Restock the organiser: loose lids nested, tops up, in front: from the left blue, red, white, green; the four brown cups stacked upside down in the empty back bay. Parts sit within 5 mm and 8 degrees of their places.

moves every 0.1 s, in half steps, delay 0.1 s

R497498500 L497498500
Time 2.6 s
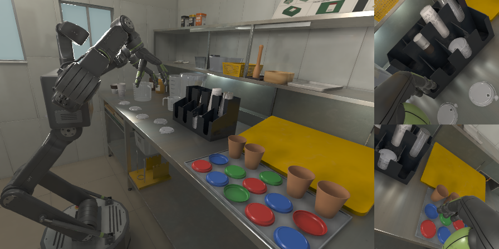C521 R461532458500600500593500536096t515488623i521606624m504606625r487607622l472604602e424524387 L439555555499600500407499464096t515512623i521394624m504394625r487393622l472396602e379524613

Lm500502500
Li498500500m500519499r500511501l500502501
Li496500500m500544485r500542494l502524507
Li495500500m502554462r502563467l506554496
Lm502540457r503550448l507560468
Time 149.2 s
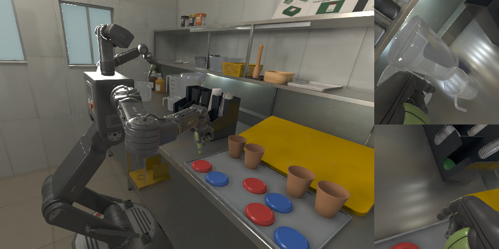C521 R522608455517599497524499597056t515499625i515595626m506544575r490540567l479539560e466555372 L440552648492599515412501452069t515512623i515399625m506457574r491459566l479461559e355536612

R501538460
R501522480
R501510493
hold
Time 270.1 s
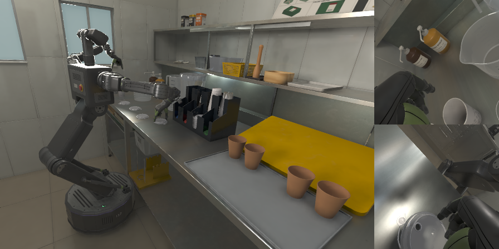C521 R456621593490599513419499442056t515498625i515595625m506544575r490540566l478540559e462557534 L331552747488599513428501430069t515512623i515399625m506457574r491459566l479461559e259536689

Rt500501499
Rt501502499
Rt500505500i500494500
R497498500501498498500t500507500
R496498499t500507500i500499500
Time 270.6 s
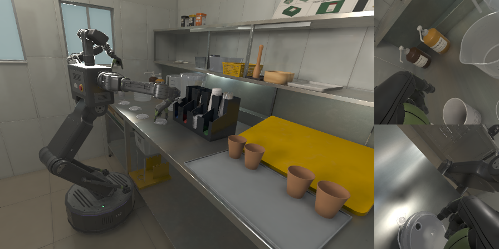C521 R456621592490599513419499442053t515500624i515592625m506544575r490540566l478540559e462557534 L331552747488599513428501430069t515512623i515399625m506457574r491459566l479461559e259536689

R496498499501500498500t500505501i500496501m500500499
R498498499t500506501i500491501m500500497r500500497l501500498
Ri501490501
Rt500507501m500500497r500500497l501500497
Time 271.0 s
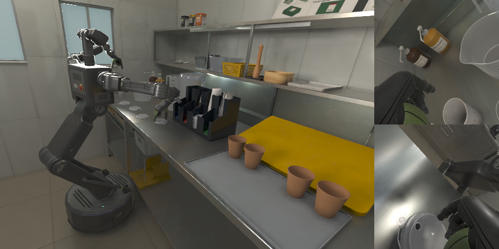C521 R456621593491599514419500441051t515502624i514592625m506544572r491540564l479540558e462557533 L331552746488599513428501430069t515512623i515399625m506457574r491459566l479461559e259536689

Ri501493501m500500497r500500497
Rm500500497l500500498
Rm500500497r499500497l500500498
hold
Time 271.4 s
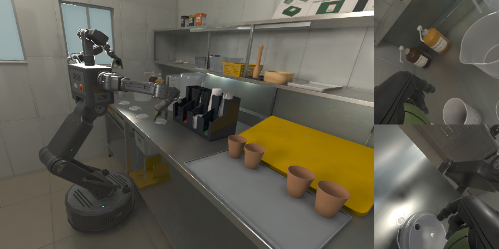C521 R456621593491599514419500441051t515502625i515592626m506544568r490540560l479540555e462557533 L331552747488599513428501430069t515512623i515399625m506457574r491459566l479461559e259536689

hold
R500496497t501507500i500493500m500500498r500501499l500501499
R500494497
R498488499
R498484499
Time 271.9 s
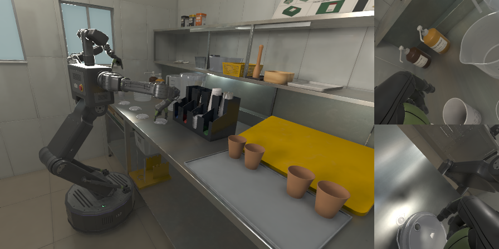C521 R456620593490599514419500441051t515502624i515591625m506544566r490541559l478541553e462557533 L331552747488599513428501430069t515512623i515399625m506457574r491459566l479461559e259536689

R500478497500502500500
R499470494500506500500
R502460488500514500500
R507456482500524500500
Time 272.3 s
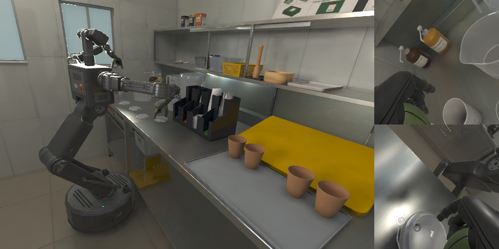C521 R456614592491599514416500445051t515502624i515591625m506544566r490541559l478541553e461555531 L331552747488599513428501430069t515512623i515399625m506457574r491459566l479461559e259536689

R507458475500532500500
R509464469500536500500
R513468464500538500500
R513470462500540500500
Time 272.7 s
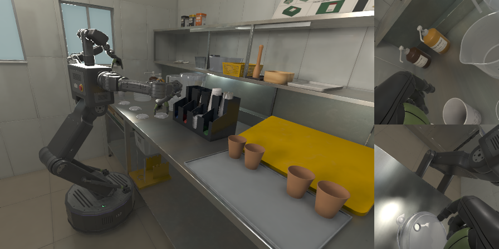C521 R458606587494599516406500465051t515502624i515591625m506544566r490541559l478541553e459554523 L331552746488599513428501430069t515512623i515399625m506457574r491459566l479461559e259536689

R514472460500540500500
R516474461500540500500
R517476463500538500500
R519476464500538500500
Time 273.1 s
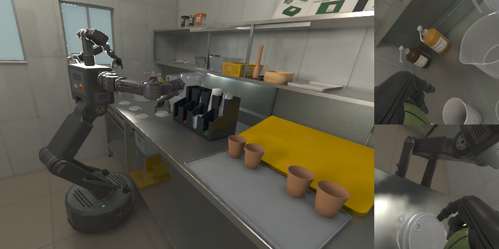C521 R462600578499599517400500498051t515502624i515591625m506544566r490541559l478541553e452552509 L331552746488599513428501430069t515512623i515399625m506457574r491459566l479461559e259536689

R522476463501540498500t499507501i501493501r500501500
R523476462501540498500
R522476463500538500500
R525476466500538500500
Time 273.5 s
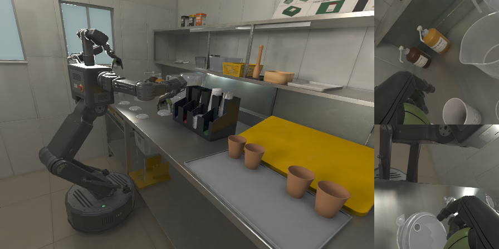C521 R467595570505598517404500527051t514502625i515591626m506544566r490542559l479541553e445551500 L331552746488599513428501430069t515512623i515399625m506457574r491459566l479461559e259536689

R528478468500538500500
R529478470500540500500
R531478471500540500500e479506475
R532478472498538499500e481506479
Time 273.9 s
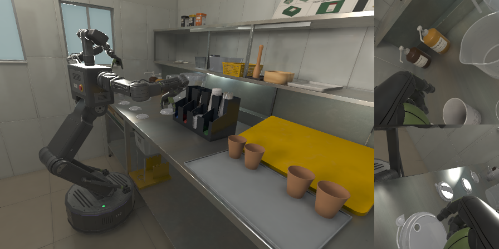C521 R473591563508598515414499551051t514502625i515591626m506544566r490542559l479541553e441551496 L331552746488599513428501430069t515512623i515399625m506457574r491459566l479461559e259536689

R534480473498538499500e485504483
R536480478501540498500e486500486
R539480480501540498500t501507500e488502490
R539478483500538500500e492500494
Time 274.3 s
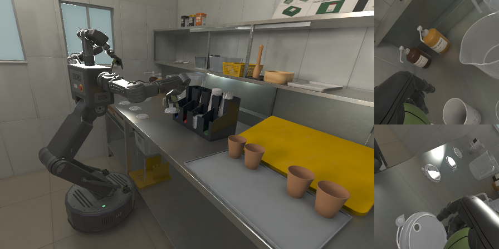C521 R482586557513598512435499576051t514502625i515591626m506544566r490542559l479541553e436552492 L331552746488599513428501430069t515512623i515399625m506457574r491459566l479461559e259536689

R540480486498538499500e494500498
R541482487498540499500e497502498
R544482489500540500500
R545482492501538498500
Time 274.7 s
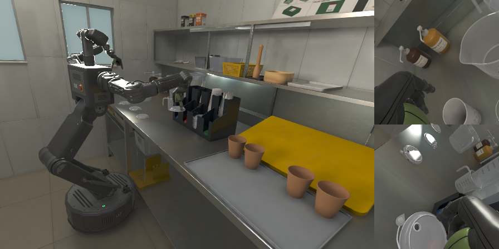C521 R491583554515599508459499591051t515502624i515591626m506544566r490542559l479541553e436552491 L331552746488599513428501430069t515512623i515399625m506457574r491459566l479461559e259536689

R547482496500538497500
R545484498498540499500
R546484501500540500500
R547486505501538498500
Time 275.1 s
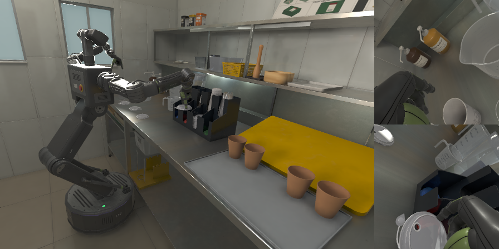C521 R500580553517599503484499599051t515502624i515591626m506544566r490542559l479541553e437552492 L331552746488599513428501430069t515512623i515399625m506457574r491459566l479461559e259536689

R556484507500538497500
R565484511498536499500
R575486519500530500500
R572488522501522498500
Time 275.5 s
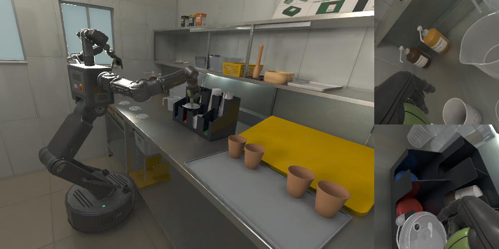C521 R515576555516599499513499599051t515502624i515591626m506544566r490542559l479541553e444551499 L331552746488599513428501430069t515512623i515399625m506457574r491459566l479461559e259536689

R556492519500512497500
R534496512
R512496504
R500496500t502507500i500493500
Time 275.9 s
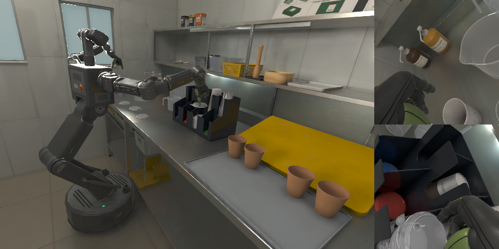C521 R524576558517599498519499598051t515502624i515591626m506544566r490542559l479541553e449550505 L332552746488598513428501430069t515512623i515399625m506457574r491459566l479461559e259536689

hold
hold
hold
hold
R504502501
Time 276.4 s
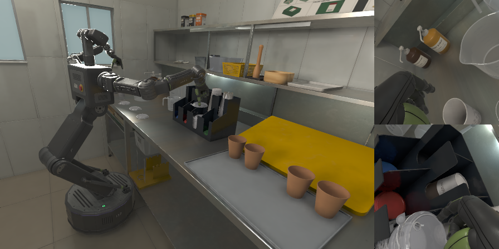C521 R524576558517598498519499598051t517502624i515591625m506544566r490542559l479541553e449550506 L332552746488599513428501430069t515512623i515399625m506457574r491459566l479461559e259536689

R512508504500502500500t499507501
R519512508
R519520508500502500500
R513536506
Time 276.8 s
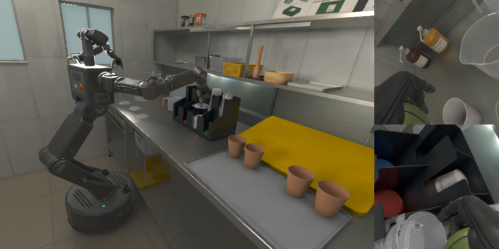C521 R527578559517599497520499598051t516502624i515591625m506544566r490542559l479541553e451550508 L331552746488599513428501430069t515512623i515399625m506457574r491459566l479461559e259536689

R506550502
R500554500
R496548499
R496540499
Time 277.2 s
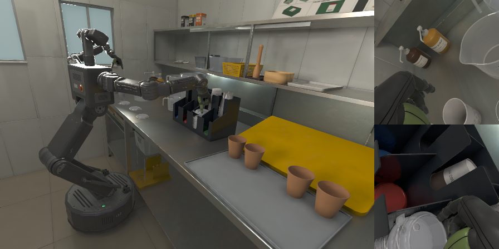C521 R529589559517598497520500598051t516502625i515591625m506544566r490542559l479541553e451551508 L332552746488599513428501430069t515512623i515399625m506457574r491459566l479461559e259536689

R498532499
R497522500
R497512500
R497504500
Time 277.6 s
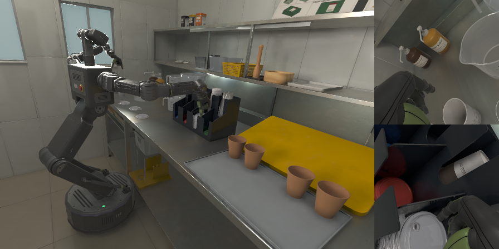C521 R529596559517598497520499598051t516502625i515591625m506544566r490542559l479541553e450552507 L332552746488599513428501430069t515512623i515399625m506457574r491459566l479461559e259536689

hold
R498498499
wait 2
R498496499t499505500i500495500
Rt500501500i500499500
Rt500499500i500501500
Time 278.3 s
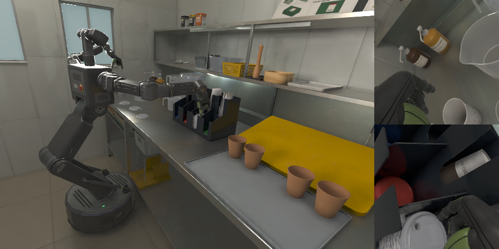C521 R529596559517598497520499598051t515502625i515591625m506544566r490542559l479541553e450552507 L332552746488599513428501430069t515512623i515399625m506457574r491459566l479461559e259536689

R497496500t500497500i500503500
Rt500495500i500506500
Rt500493500i500507500m500500504r500499503l500500502
Rt500496500m500500506r500498503
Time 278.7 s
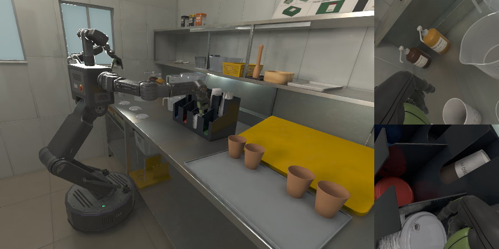C521 R529596559517598497520499598059t515497624i515597625m506544566r490542559l479541553e450552506 L332552746488599513428501430069t515512623i515399625m506457574r491459566l479461559e259536689

Rt500496500i500504500m500500506r500498503
Rm500500504r500499503l500500502
hold
Rr500500502
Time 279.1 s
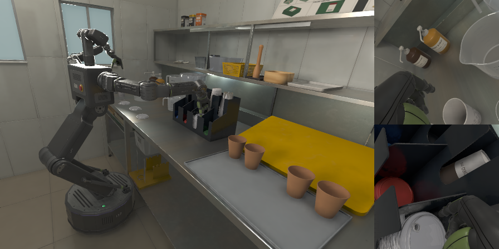C521 R529596559517598497520499598067t515492624i515602625m506544573r490539564l478541556e450552506 L332552746488599513428501430069t515512623i515399625m506457574r491459566l479461559e259536689

Rm500500501l500500502
Rr500501501
Rr500501501l501498502
hold
Rl500499501
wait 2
R498488499t500506500i500495500
R498474499l501500500
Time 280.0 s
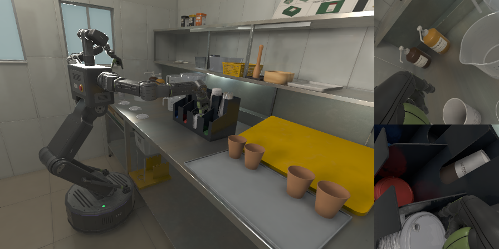C521 R529596559517598497520499598066t515492624i515602625m506544574r490540566l478539560e450552507 L332552746488599513428501430069t515512623i515399625m506457574r491459566l479461559e259536689

R497450500t500505500i500495500
R494430498t500502501i500497501
R478424490500496500500t500501500i500498500
R454434481499492502500
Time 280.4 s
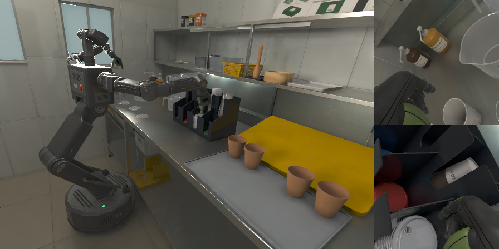C521 R528585559517598498520499598057t515498625i515595626m506544574r490540566l479539560e450551506 L332552746488598513428501430069t515512623i515399625m506457574r491459566l479461559e259536689

R423462477499482502500
R399490478500472500500
R387508484502464501500e442506438 Le500498500
R385516490502462501500e447510445
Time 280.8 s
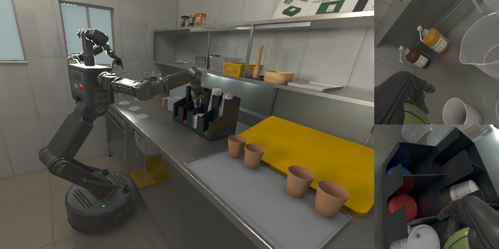C521 R511579555518598500504500600056t515498624i515595625m506544574r490540566l479539560e440551495 L332552746488599513428501430069t515512623i515399625m506457574r491459566l479461559e259536689

R386520498500462503500e445508453
R385522503500460503500e451506458
R386522511500460503500e455506467
R388522518500460503500e459508475
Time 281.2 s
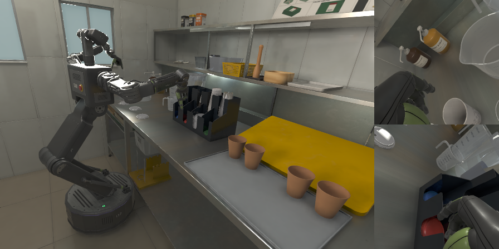C521 R490582555517598504480500598056t515498624i515595625m506544574r490540566l479539560e431552488 L331552746488599513428501430069t515512623i515399625m506457574r491459566l479461559e259536689

R390522525500460503500e468506482
R393524532502460501500e477506487
R398526541502460501500e488504493
R402528549500462503500e506504505
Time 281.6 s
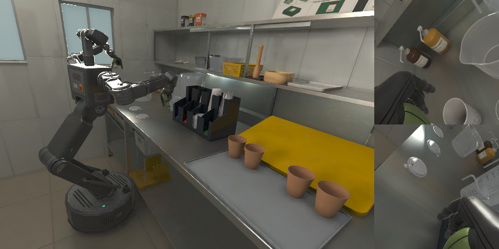C521 R464588561516598509449500586056t515498624i515595625m506544574r490540566l479539560e423553483 L331552746488599513428501430069t515512623i515399625m506457574r491459566l479461559e259536689

R408526557500462503500
R413528564500460503500
R420530572502460501500
R427530575502462501500
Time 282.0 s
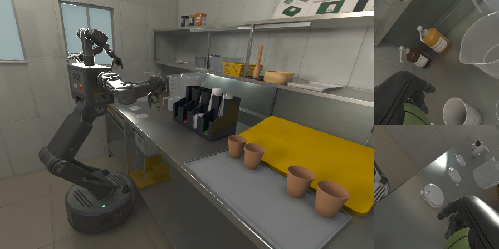C521 R444594575512599513427500568056t515498624i515595625m506544574r490540566l479539560e431552488 L331552746488599513428501430069t515512623i515399625m506457574r491459566l479461559e259536689

R432530579502462501500
R437532582502462501500
R441534586502466501500
R446538587502470501500
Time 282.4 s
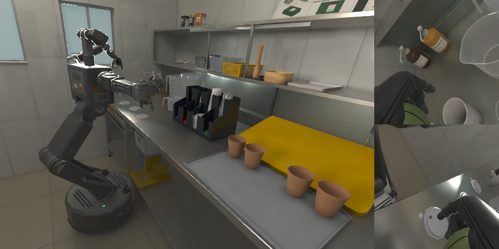C521 R430601593507599515411500545056t515498624i515595625m506544574r490540566l479539560e450552506 L331552746488598513428501430069t515512623i515399625m506457574r491459566l479461559e259536689

R451544584502480501500
R459548577502488501500e548512600
R471544556
R483532535
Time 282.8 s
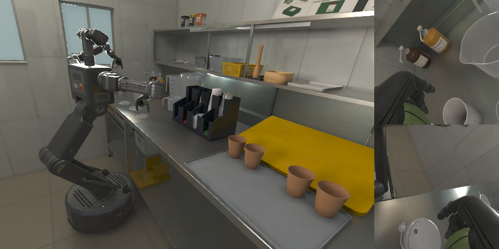C521 R420611611504599516405499532056t515498624i515595625m506544574r490540566l479539560e461555528 L331552747488599513428501430069t515512623i515399625m506457574r491459566l479461559e259536689

R492518514
hold
hold
R501498498
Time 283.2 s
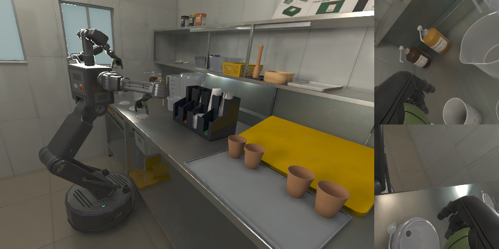C521 R418615614505599516405499532056t515498624i515595625m506544574r490540566l479539560e461556530 L331552746488599513428501430069t515512623i515399625m506457574r491459566l479461559e259536689

hold
hold
hold
R500500497501498498500
R502504497501494498500
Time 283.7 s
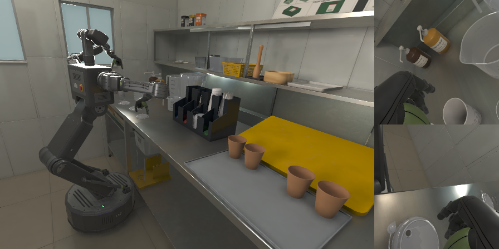C521 R418615614505598517405499532056t515498624i515595625m506544574r490540566l479539560e461556530 L331552747488599513428501430069t515512623i515399625m506457574r491459566l479461559e259536689

R502508497500492500500
R504508498500492500500
R502508497500490500500
R502510497500492500500
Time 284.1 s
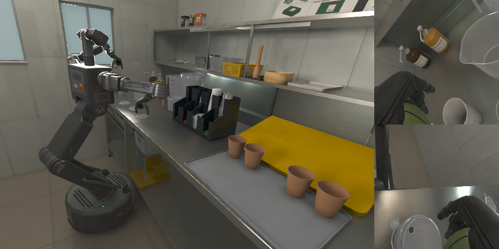C521 R419617614504598517403499526056t515498624i515595625m506544574r490540566l479539560e462556532 L331552747488599513428501430069t515512623i515399625m506457574r491459566l479461559e259536689

R502510497
R500508497
R500508497
R500508497
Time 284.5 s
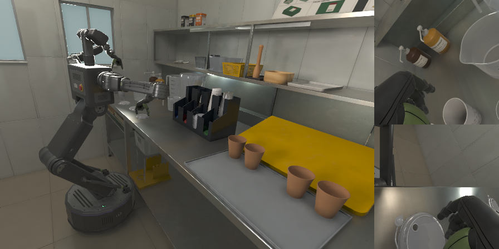C521 R419619614504598517403499524056t515498624i515595625m506544574r490540566l479539560e462557532 L331552747488599513428501430069t515512623i515399625m506457574r491459566l479461559e259536689

R500508497
R498508499
R498508499
R500506497
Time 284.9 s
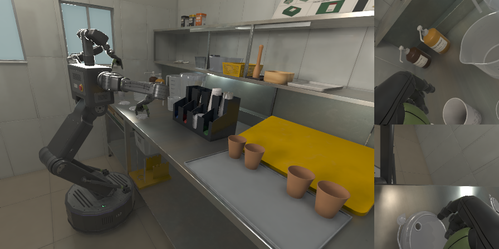C521 R419621614504598517403500524056t515498624i515595625m506544574r490540566l479539560e462558533 L331552747488599513428501430069t515512623i515399625m506457574r491459566l479461559e259536689

R500498497
Rt500501500
hold
Rt500501500
R500498497
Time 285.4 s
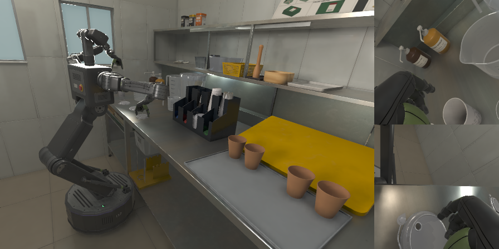C521 R419621614504598517403500524056t515499624i515595626m506544574r490540566l479539560e462558532 L331552747488599513428501430069t515512623i515399625m506457574r491459566l479461559e259536689

Ri501500501
Rt500502501
Rt500507500i500494500
R500498500t500505500i500496500
Ri500501500
Ri500497501
R498498499t500505501i500493501m500500497r500500498l500500498
